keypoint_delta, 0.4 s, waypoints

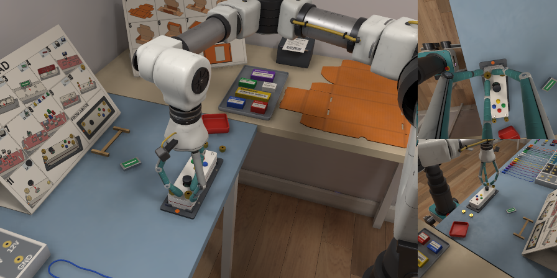R -42 615 589, 0 100 0, -52 0 86, 24, tips 0 -18 199, 16 9 199, -16 9 200. Base. Camera 1470, 0 62 78, 100 -1 0

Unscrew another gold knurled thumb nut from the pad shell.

R499500501455500505547500492t500501500i500500500m500500500 B500500500
